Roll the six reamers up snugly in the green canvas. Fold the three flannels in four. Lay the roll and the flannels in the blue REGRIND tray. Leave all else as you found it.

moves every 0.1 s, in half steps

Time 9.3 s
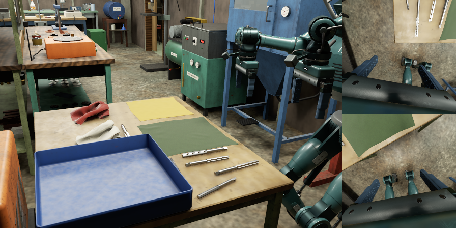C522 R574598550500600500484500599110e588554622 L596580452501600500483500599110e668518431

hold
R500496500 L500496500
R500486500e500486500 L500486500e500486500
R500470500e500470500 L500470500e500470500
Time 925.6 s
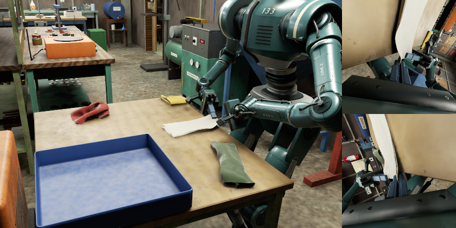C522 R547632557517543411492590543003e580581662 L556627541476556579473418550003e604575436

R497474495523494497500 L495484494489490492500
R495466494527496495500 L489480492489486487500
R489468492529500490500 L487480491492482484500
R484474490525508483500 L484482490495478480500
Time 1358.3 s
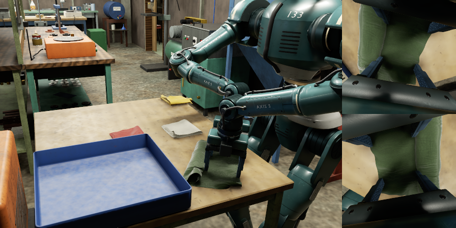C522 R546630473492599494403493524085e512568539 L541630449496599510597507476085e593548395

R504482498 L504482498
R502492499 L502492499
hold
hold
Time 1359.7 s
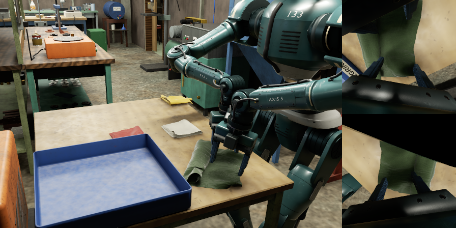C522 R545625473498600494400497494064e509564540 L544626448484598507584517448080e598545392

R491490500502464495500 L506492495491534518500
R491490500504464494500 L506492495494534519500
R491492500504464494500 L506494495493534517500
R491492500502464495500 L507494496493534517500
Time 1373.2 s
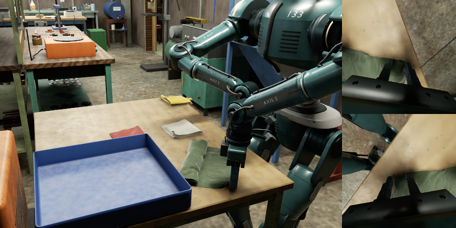C522 R559632478500600500476500403036e511561534 L548632437500600500476500403035e591535394

R500508500 L499508498
R502502499502500499500
R500500500
hold
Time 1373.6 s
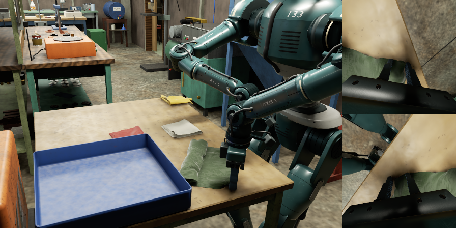C522 R559633478500600501476501403036e512562533 L548633437500600500476500403035e591535394

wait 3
R500502500 L500502500
R500504500
R500506500 L500504500
hold
R500506500
hold
hold
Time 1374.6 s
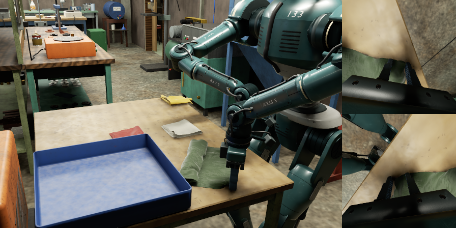C522 R559633478500600500476500403035e512562533 L548633437500600500476500403035e591536394

R500506500500500500497 L500504500500500500497
hold
R500504500502500499497
L500502500500500500497
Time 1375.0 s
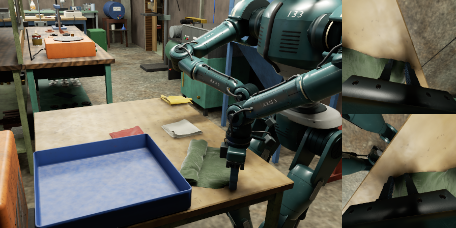C522 R559633478500600500476500403030e512562533 L548633437500600500476500403032e591536394

R501504502502500499497
L500504500500500500497
R501504502502500499497
L501504497500500500497
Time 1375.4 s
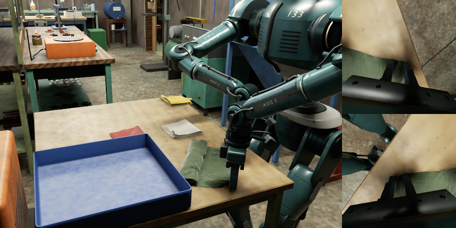C522 R559633478500600500476500403024e512562533 L548633437500600501476501403023e591536394

R499506503500500500497
L499502498497500499497
R501504502502500499497 L500504500
L500504500500500500497
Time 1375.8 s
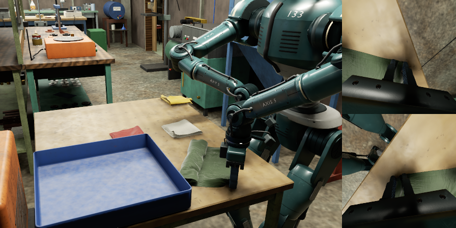C522 R559633478500600500476500403019e512562533 L548633437500600500476500403018e590536394

R501506502502500499497
L501504497500500500497
R500504504502500499497
L499504498498500501497
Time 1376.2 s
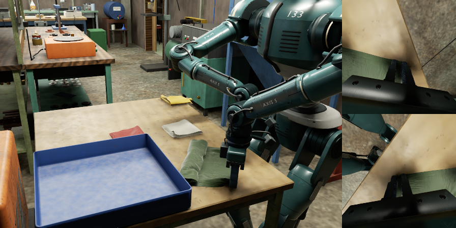C522 R559633478500600499476500403014e512562533 L548633437500600501476501403016e591536394

R500506504502500499497
L501504497499500498497
R502506504503500501497
L498502496500500500497
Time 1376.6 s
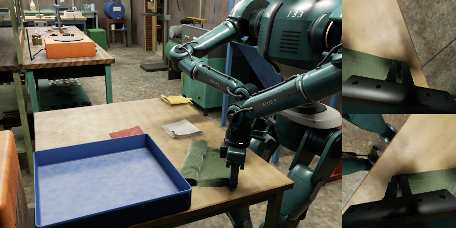C522 R559633478500600500476500403012e512562533 L548633437501600500476501403012e591536394

hold
L499504498
hold
R501504502 L500504500
hold
R500506500 L501502502
hold
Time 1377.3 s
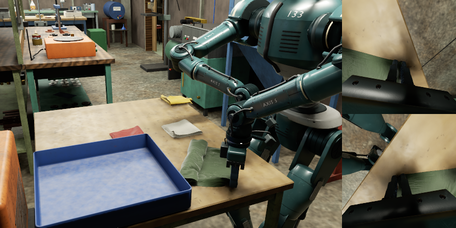C522 R559633478500600500476500403012e512562533 L548633437500600500476500403011e591536394

R500506500 L501504502
R499504498
L501504502
L499504503500500500497
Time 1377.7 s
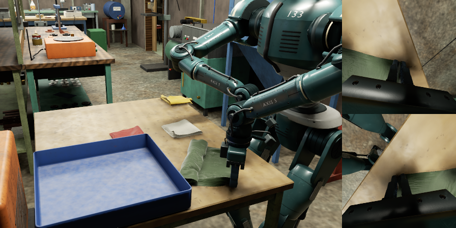C522 R559633478500600500476500403012e512562533 L548633438500600500476500403010e591536394

R499506498
L502502504
R498504496 L501504502500500500497
L501504502
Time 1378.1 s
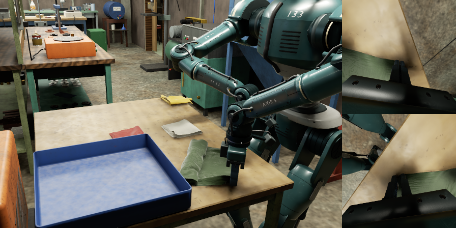C522 R559633477500600501476500403012e512562533 L548633438500600500476500403002e590536394

hold
R499506498 L501502502
L502504504
R499504498 L502504504500500500507
hold
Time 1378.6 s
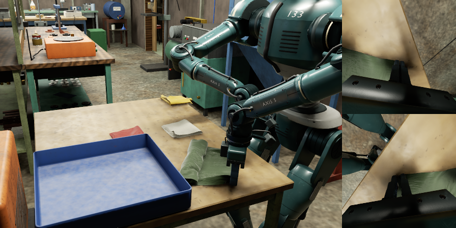C522 R559633477500600501476500403012e512562532 L548633439500600500476500403002e590536394

hold
R501506497
L500502500
R499504498
L500504500
hold
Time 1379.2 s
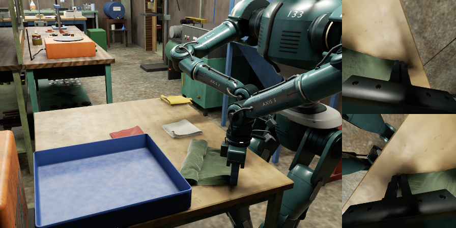C522 R559633477500600501476500403012e512562532 L548633439500600500476500403002e590536394

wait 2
R500504500499502498497 L500502500499500498504
R500502500499502498497
R500500500500500500497 L500498500
R502496499500500500497 L502496499
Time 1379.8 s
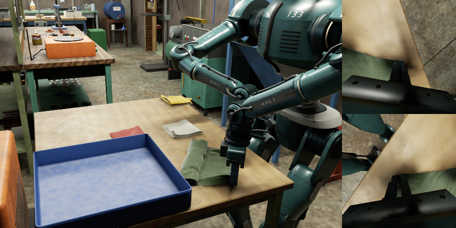C522 R558633477500600500475500403011e512562532 L548633439501600500476500403002e590536394

R502492499500500500497 L502492499
R502492499500500500497 L502492499
R506494499500500500497 L506492499
R513496498500500500497 L510494497
